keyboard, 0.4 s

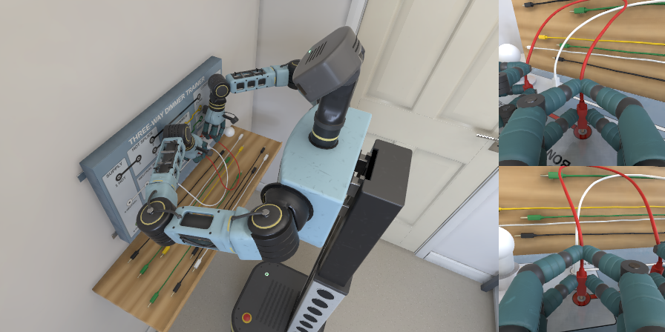R -105 803 889, -12 99 -10, -42 -14 -90, 0, tips 19 -4 130, 19 6 131, -19 10 131, -19 -11 131. L -152 804 798, 18 85 50, -39 53 -76, 0, tips 19 4 132, 19 -6 132, -19 -10 131, -19 11 131. Base. Camera 1016, 3 74 68, 100 -5 0

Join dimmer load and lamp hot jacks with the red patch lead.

R> a8 w4 thumb 0 3 -3 index 0 -4 -6 middle 0 -4 -6 ring 0 4 -6 L> a10 w4 thumb 0 -3 -4 index 0 4 -6 middle 0 4 -6 ring 0 -4 -6
